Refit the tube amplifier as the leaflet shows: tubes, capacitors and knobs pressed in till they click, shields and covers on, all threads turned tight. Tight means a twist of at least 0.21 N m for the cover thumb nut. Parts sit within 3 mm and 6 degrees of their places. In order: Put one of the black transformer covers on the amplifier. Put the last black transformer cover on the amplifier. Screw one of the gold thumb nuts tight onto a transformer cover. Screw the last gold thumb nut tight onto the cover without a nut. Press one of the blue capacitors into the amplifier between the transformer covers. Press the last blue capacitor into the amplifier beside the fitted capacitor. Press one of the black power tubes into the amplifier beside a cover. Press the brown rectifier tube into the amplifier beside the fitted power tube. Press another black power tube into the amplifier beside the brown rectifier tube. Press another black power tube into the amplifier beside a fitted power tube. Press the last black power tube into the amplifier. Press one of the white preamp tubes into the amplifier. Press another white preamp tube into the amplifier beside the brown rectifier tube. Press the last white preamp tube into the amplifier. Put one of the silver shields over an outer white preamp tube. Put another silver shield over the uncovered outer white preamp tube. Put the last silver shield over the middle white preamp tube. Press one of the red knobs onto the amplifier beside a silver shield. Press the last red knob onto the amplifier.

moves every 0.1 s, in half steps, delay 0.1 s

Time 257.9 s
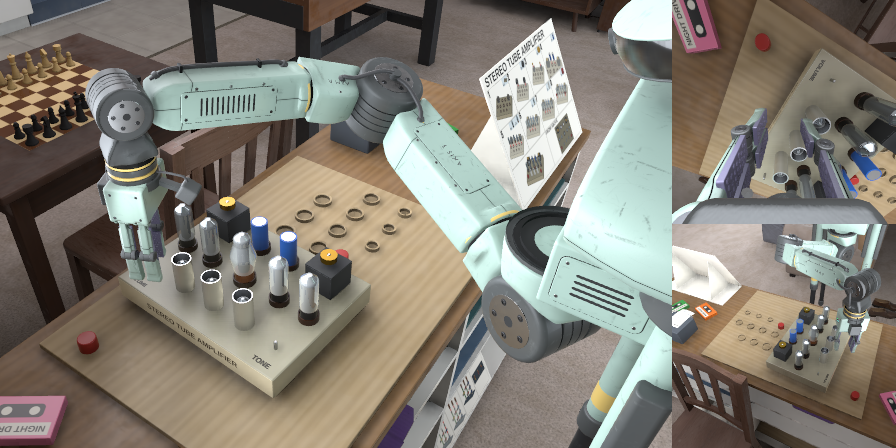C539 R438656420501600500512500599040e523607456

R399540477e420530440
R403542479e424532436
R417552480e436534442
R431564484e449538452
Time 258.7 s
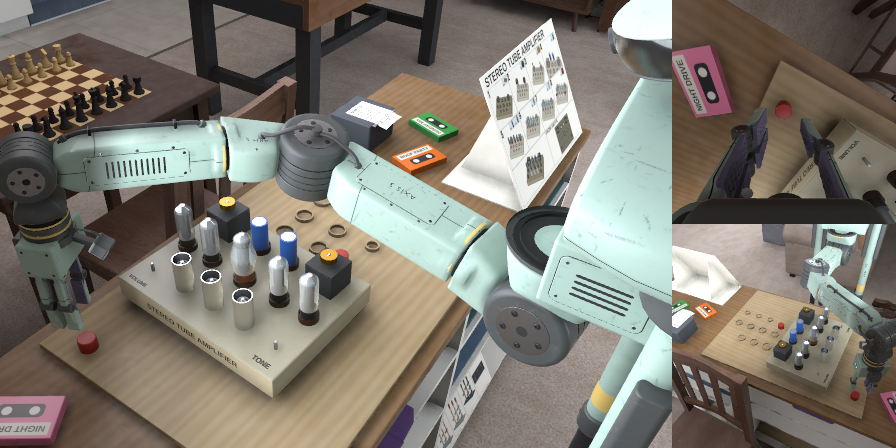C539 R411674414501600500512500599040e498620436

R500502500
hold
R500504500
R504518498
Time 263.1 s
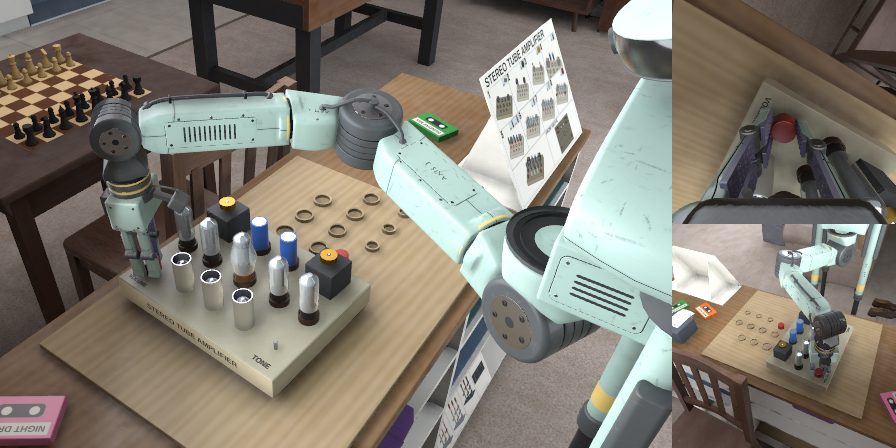C539 R432677444504600501512498599028e519620458

hold
hold
R500506500e500494498
R500496498
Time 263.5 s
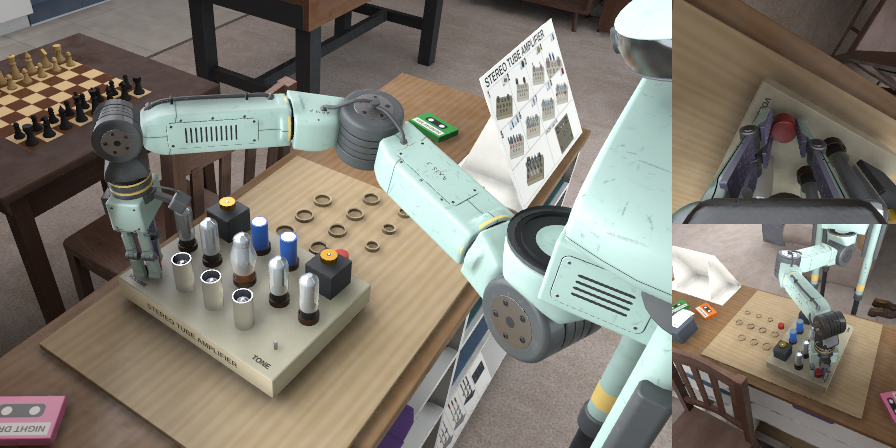C539 R432677444504600501512499599028e519621458

R500494498
hold
hold
R500496500500500500511
hold
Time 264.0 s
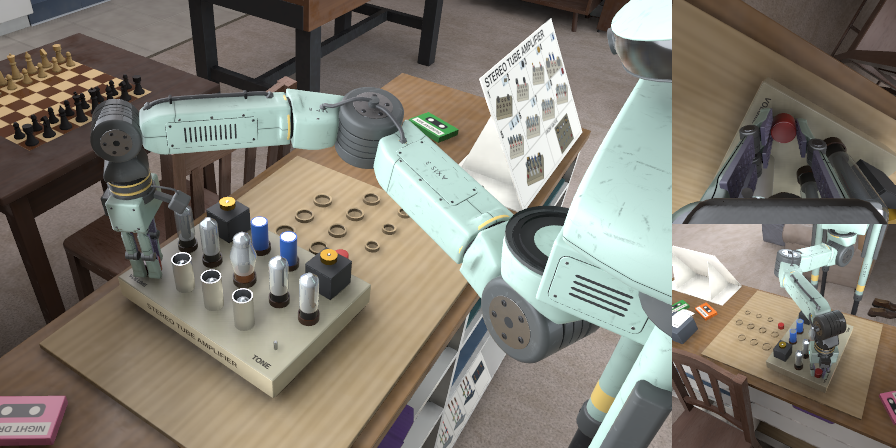C539 R432677444504600501512499599028e519620458

hold
hold
hold
R500502500
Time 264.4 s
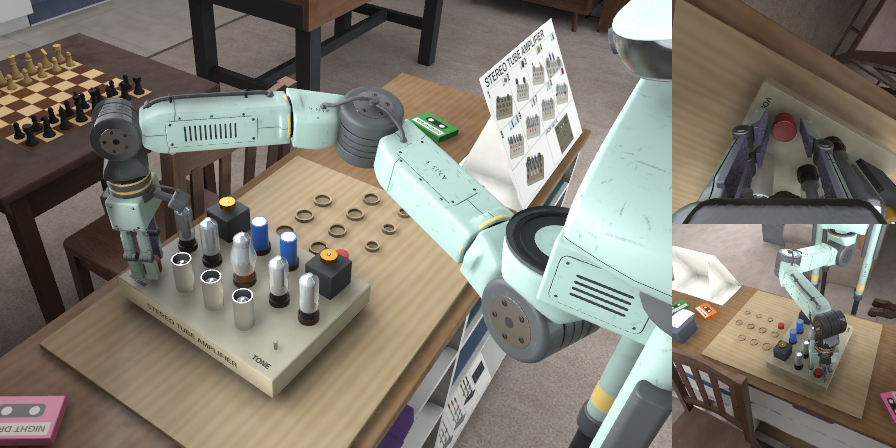C539 R432676444504600501512499599039e519619458

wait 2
R500476500
R500446500
R502412502e500456486
R510400504e504448486
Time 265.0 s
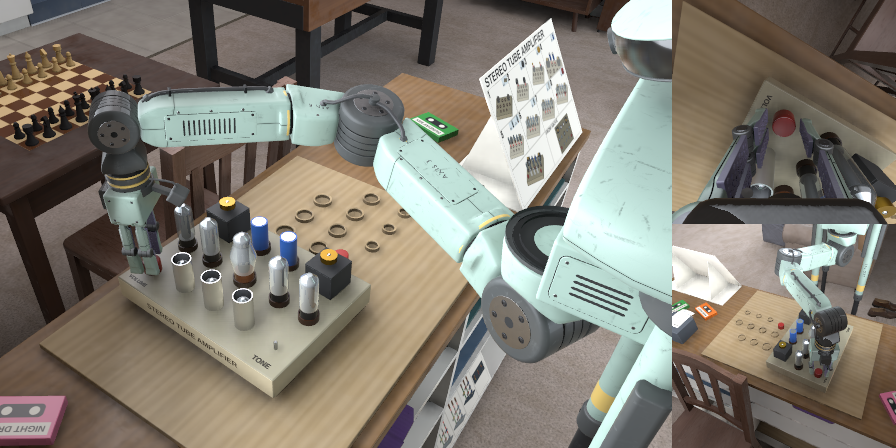C539 R432672444504600501512499599039e519617457

R532398509e526448499
R559414516e551458516
R585446525e581468536
R603476529498500500500e601482547
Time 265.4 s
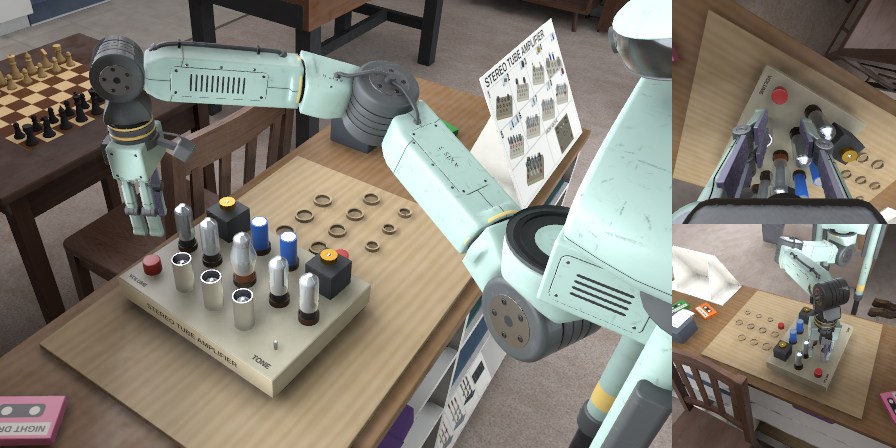C539 R436654445504600501512498599039e524607457

R611500533498500500500e614494549
R613510533498500500500e615502543
R611516533500500500500e613504535
R613516533498500500500e615508529
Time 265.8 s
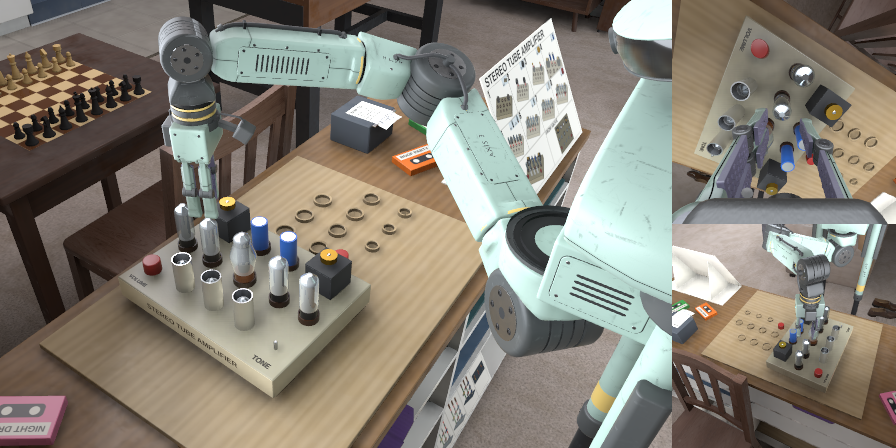C539 R460650452502600501512499599039e546605466

R613516531498500500500
R611514531
R613516533
R613518533498500500500e616520499
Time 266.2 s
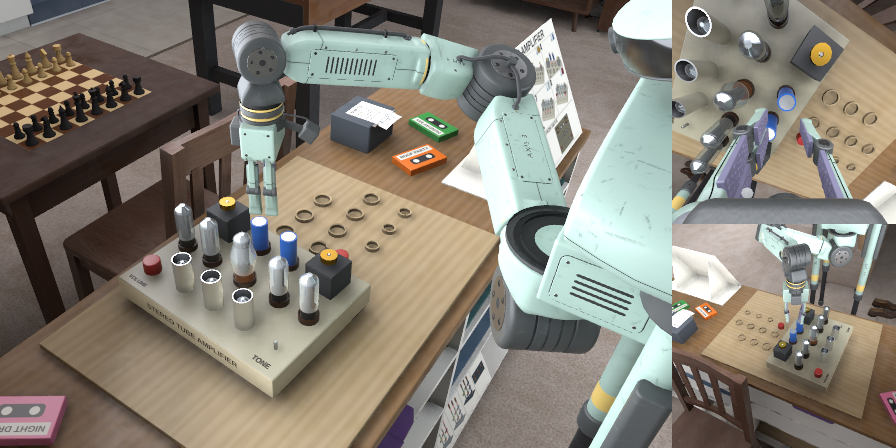C539 R480652458501600501512499599039e570607471

R607532531e614526493
R597548527498500500500e604534489
R577572522
R552584514500500500500
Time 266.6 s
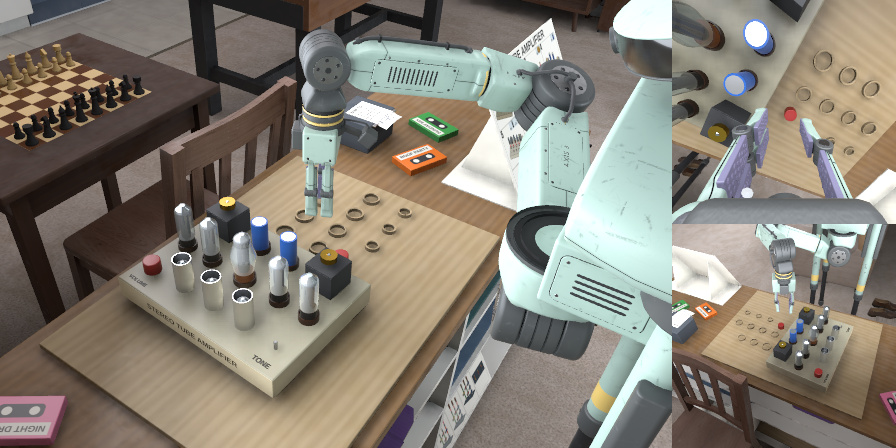C539 R502657464500600500512499599039e593613470

R526578505
R512558502
R502530500
hold
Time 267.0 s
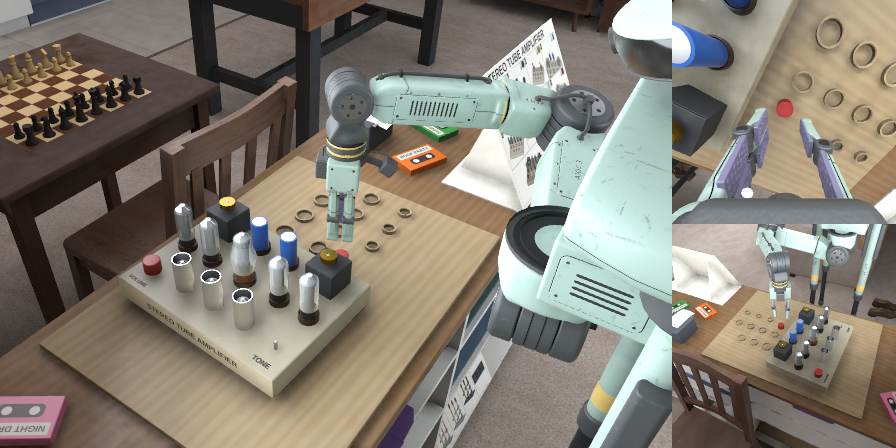C539 R511674467500600500511500599039e601622470

hold
hold
R500518500e502502500
R500538500e502514502
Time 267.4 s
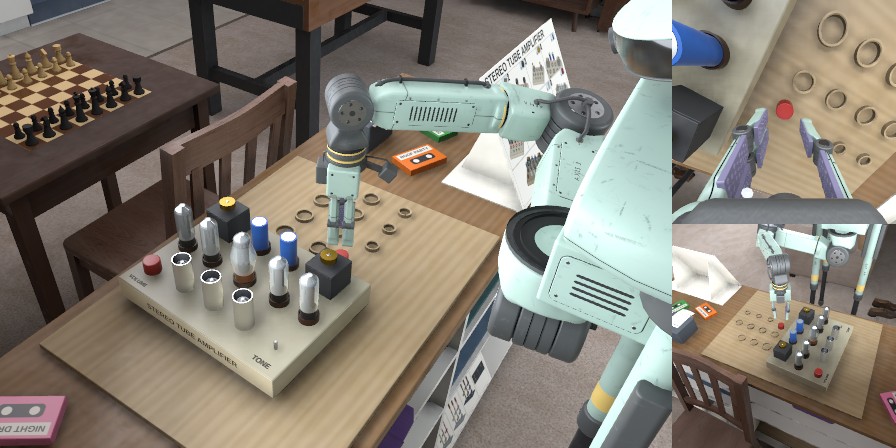C539 R511675467500600500511500599039e601623470

R500556500e502526504
R500564500e502530504
R500556498e502528504
R500544498500500500478e504520502
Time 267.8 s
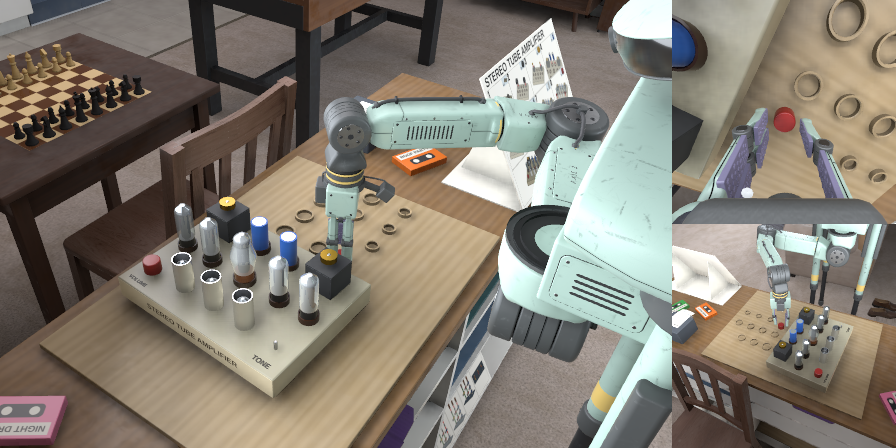C539 R511685467500600500512500599039e601627471

R500524500
R500510502
hold
R500502500
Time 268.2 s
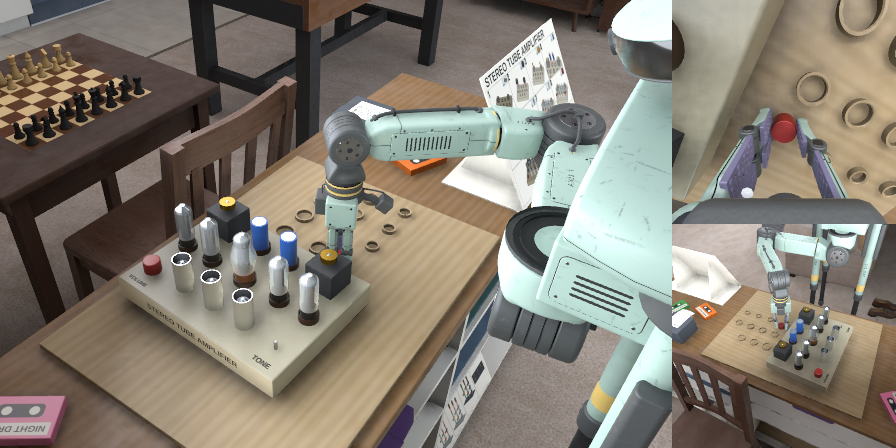C539 R511691467500600500512500599029e601630471

hold
hold
hold
hold
R500478500
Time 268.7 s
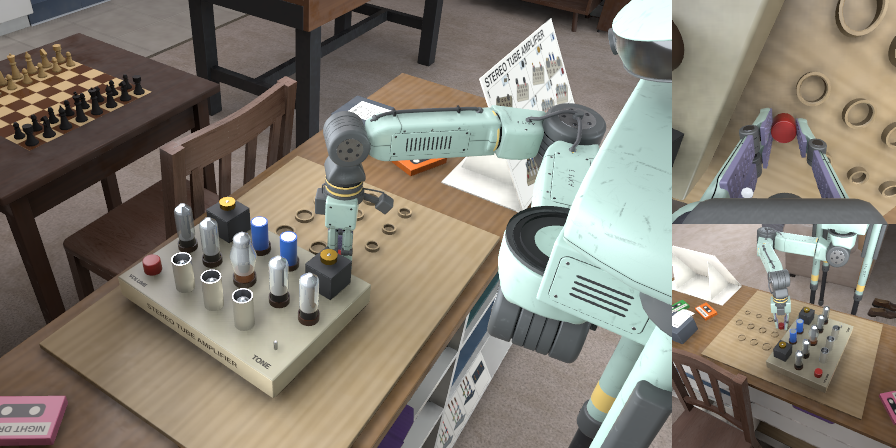C539 R511691467500600500512500599028e601630471

R500450498
R498418496
R496402490e496448494
R489398472e484442494
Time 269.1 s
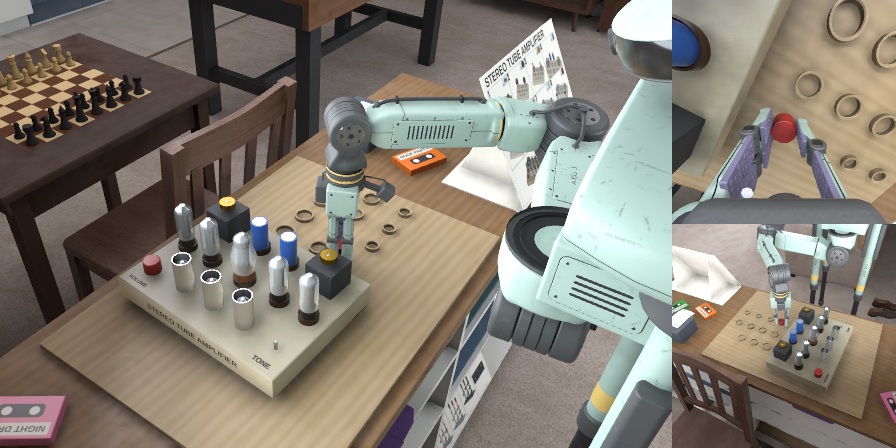C539 R511685466500600500512500599028e601626470

R483406453e474444497
R472418433e462452501
R465434417498500500500e452454501
R463452407e446454500
